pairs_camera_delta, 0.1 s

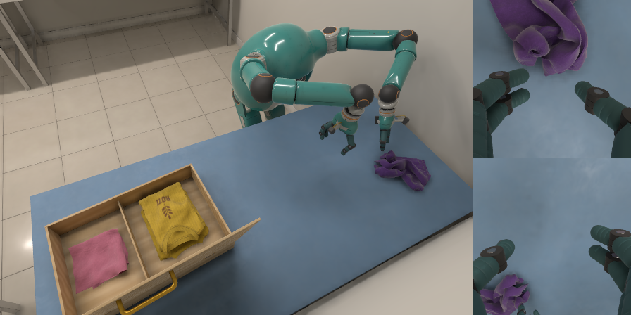R 368 -54 1026, -6 58 82, -60 -67 43, 78, tips 0 -48 145, 12 47 146, -12 47 147. L 653 -61 1208, 20 82 53, -47 55 -69, 47, tips 0 33 145, 12 -32 147, -12 -32 146. Base. Camera 1030, 5 -57 -82

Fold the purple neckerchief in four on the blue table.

R: position x=+0 y=+0 z=+0 grip=+1 thumb thumb_x=+0 thumb_y=+0 thumb_z=+0 index index_x=+0 index_y=+1 index_z=+0 middle middle_x=+0 middle_y=+1 middle_z=+0 | L: position x=-2 y=+5 z=+1 rotation rx=+0.5 ry=+6.8 rz=+4.4 grip=-5 thumb thumb_x=+0 thumb_y=-2 thumb_z=+0 index index_x=+0 index_y=+3 index_z=+0 middle middle_x=+0 middle_y=+3 middle_z=+0 | base forward=+0 left=+0 turn_left=+0.0
